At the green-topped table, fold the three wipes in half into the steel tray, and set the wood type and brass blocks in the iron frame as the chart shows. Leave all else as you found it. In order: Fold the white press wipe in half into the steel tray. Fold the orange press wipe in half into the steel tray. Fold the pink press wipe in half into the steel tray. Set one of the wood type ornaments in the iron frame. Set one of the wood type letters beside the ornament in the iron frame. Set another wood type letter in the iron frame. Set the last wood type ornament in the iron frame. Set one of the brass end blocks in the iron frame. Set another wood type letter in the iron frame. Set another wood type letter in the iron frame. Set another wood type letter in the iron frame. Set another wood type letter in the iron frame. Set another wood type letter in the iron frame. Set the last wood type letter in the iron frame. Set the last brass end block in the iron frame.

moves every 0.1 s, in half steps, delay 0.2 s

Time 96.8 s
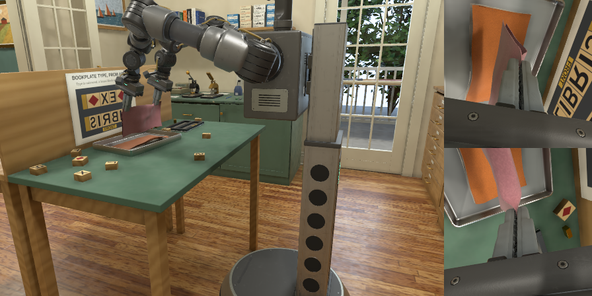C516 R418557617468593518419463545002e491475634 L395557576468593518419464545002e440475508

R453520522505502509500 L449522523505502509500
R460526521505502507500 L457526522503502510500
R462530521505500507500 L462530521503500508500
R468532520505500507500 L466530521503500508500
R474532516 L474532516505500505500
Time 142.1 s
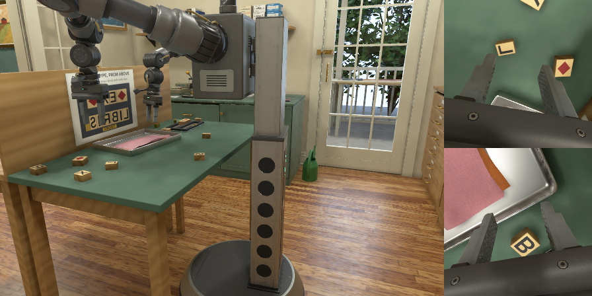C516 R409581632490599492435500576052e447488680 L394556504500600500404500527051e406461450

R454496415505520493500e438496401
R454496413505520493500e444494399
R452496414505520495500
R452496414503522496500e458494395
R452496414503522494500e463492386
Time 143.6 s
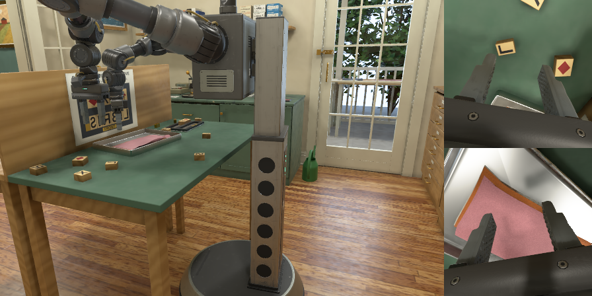C516 R385579589500600500466500594055e426487629 L394556504500600500404500527051e406462450

B500500524
L502500498 B500500537
R501498494 B500500548
B500500558
L502500498 B500500567
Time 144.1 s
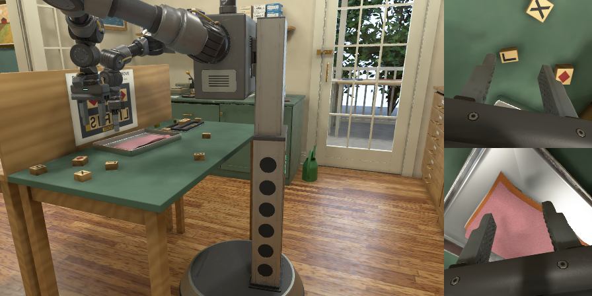C516 R383579579500600500459500591055e419487620 L398556495500600500402500519051e417462440

L502498498 B500500573
R500500500 B500500579
B500500582
L502500498 B500500581
B500500581
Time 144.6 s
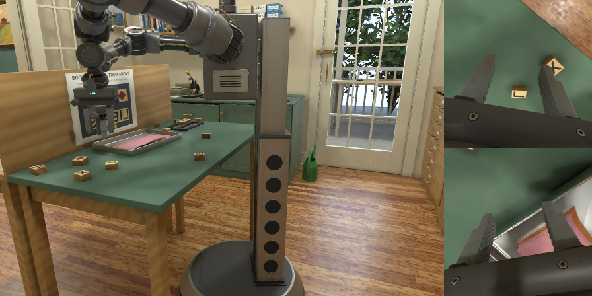C516 R381579544500600500437500578055e405487591 L416556466500600500400500494051e450462417

B500500577
B500500570
B500500562
L499500504 B500500553
B500500543
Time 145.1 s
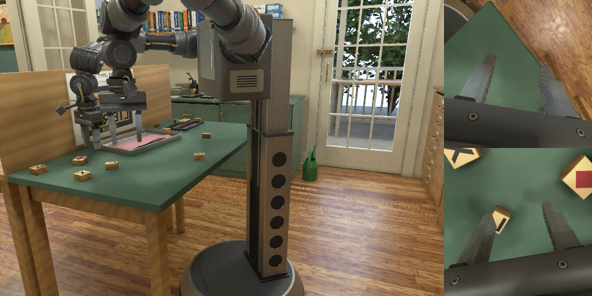C516 R387579509500600500420500560055e399487565 L441556443500600500405500469051e481462405

B500500531
R499500504 L498498502 B500500518
hold
R497500504 L496498503
hold
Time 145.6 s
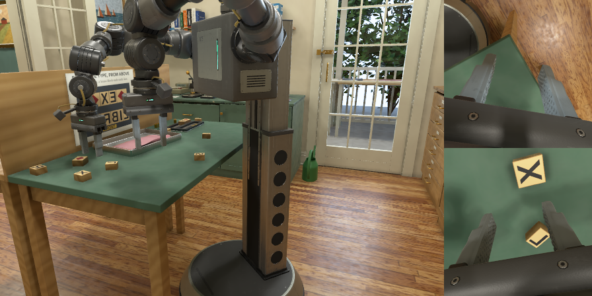C516 R395579491500600500412499548055e398487548 L457556433500600500410500456051e502462401

hold
hold
R491510493
R476522489
R461540481
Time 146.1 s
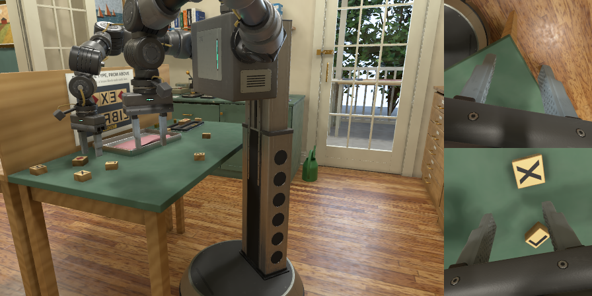C516 R394579492500600500412500548055e398487548 L457556433500600500410500456051e502462401

R452548476
R463550479
R478542487
R493536495
R498530498
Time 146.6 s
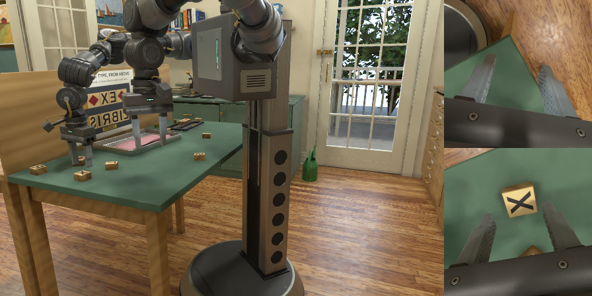C516 R385589487500600500412500548055e404496541 L456556433500600500410500456051e502462401

R498526502
R498518500
R500510500
hold
hold
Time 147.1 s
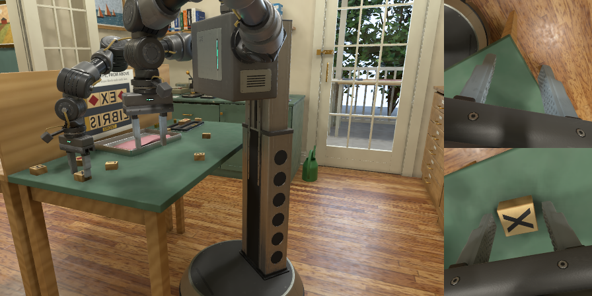C516 R385596487500600500412500548055e405501540 L457556433500600500410500456051e502462401

R500500500500500500497
R500500500500500500497
hold
R500498500500500500497
hold
R500500500500500500497
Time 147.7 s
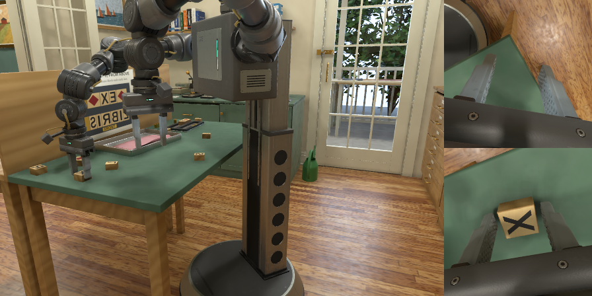C516 R385596487500600500412500548052e405501539 L457556433500600500410500456051e502462401

hold
R500500500500500500497
hold
R500498500500500500497
hold
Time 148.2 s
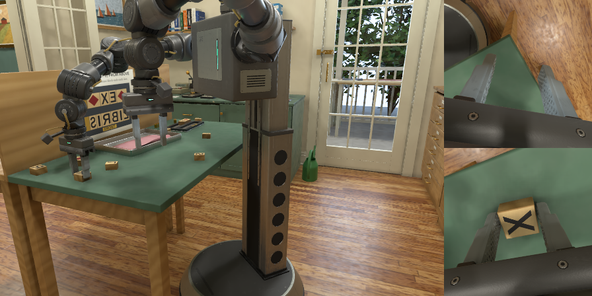C516 R385596487500600500412500548044e405501539 L457556433500600500410500456051e502462401

R500500502500500500497
hold
R500500500500500500497
R500500500
R500500500500500500497
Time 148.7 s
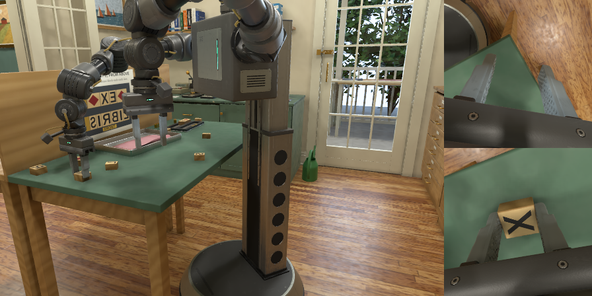C516 R385596487500600500412500548039e405501539 L457556433500600500410500456051e502462401

R500500500500500500497
R500500500500500500497
R500500500500500500497
R500500502500500500497
R500500502500500500497
R500500500500500500497
R500496500500498500497
R502488500500496500497
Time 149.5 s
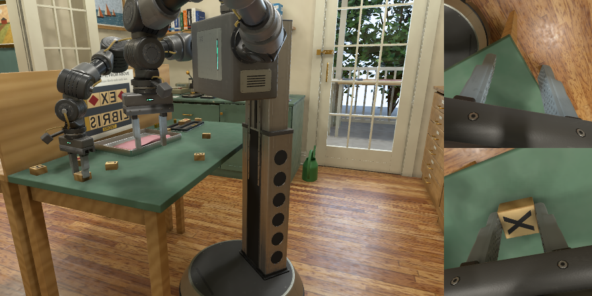C516 R385596487500600500412500548039e405501539 L457556433500600500410500456051e502462401

R502474502500492500497
R504462501500486500497
R507458505500478500497
R511464507500468500497
R515474508500462498497e487462512
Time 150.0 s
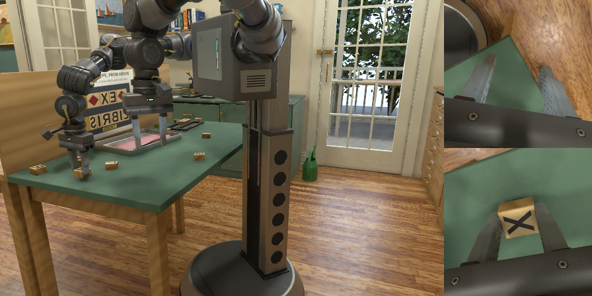C516 R385590487499600500409499542039e404496541 L457556433500600500410500456051e502462401

R517482508500460498497
R517486510500462500497
R517488510500462500497
R517488510500462500497
R517490510500460500497
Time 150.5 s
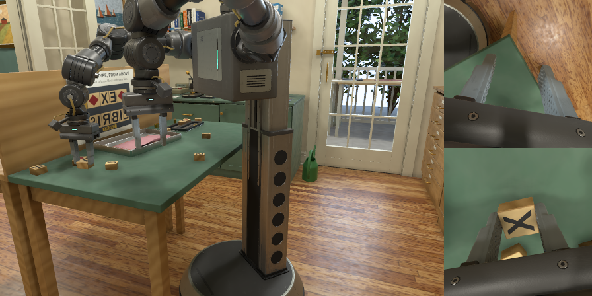C516 R389585489500600500401500512039e401488544 L457556433500600500410500456051e502462401

R519490510500460500497
R517490508500460500497
R517490508502462498500
R517490510502462498500
R517490510500462500500
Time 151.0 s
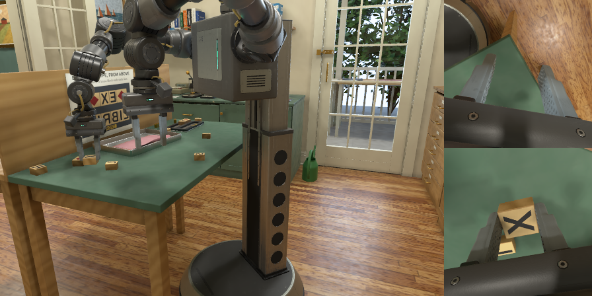C516 R393583491499600500402499479039e400484546 L457556433500600500410500456051e502462401

R519490510500460500500e501476504
R519490510500460500500e503472504
R519490510500460500500
R515492508500466500500
R513492504500472500497
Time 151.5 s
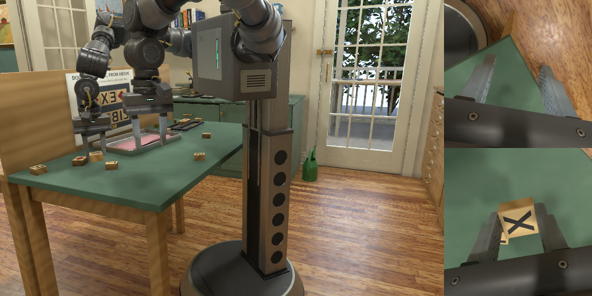C516 R397580493500600500413500451039e400479546 L457556433500600500410500456051e502462401

R509496505500482500500
hold
hold
hold
hold
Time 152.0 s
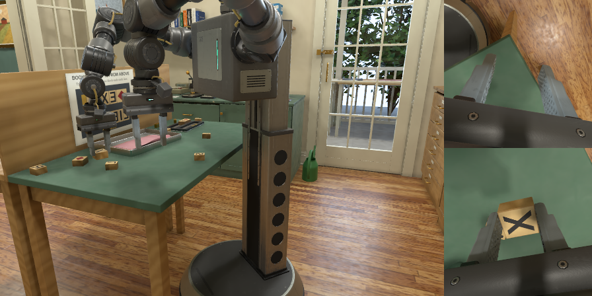C516 R400579494500600500425500434039e400476547 L457556433500600500410500456051e502462401

hold
B500500498
B500500489
B500500476
B500500463
R497500504 L497498504 B500500452
L497498504 B500500441
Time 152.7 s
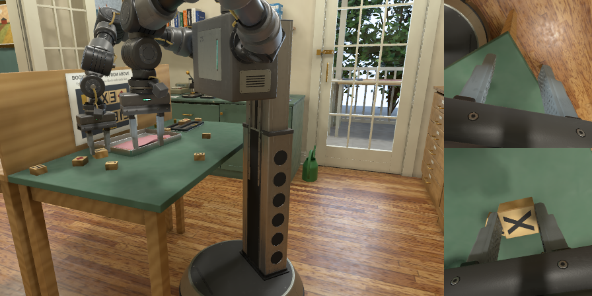C516 R398579499500600500422500438039e400476554 L452556436500600500408500460051e493462402

B500500432
L498500502 B500500426
R500498502 L498500502 B500500422
B500500419
B500500418
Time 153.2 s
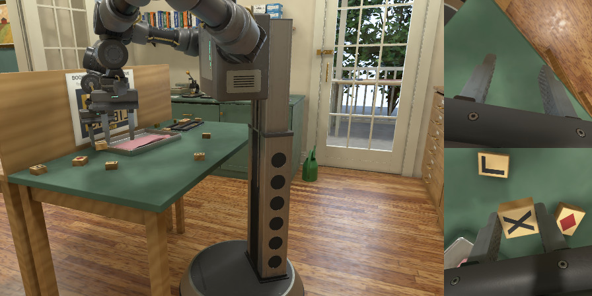C516 R389579528500600500410500457039e404476583 L427556455500600500402500482051e458462413

R500500502 B500500420
B500500424
B500500430
B500500437
R502498498 B500500448
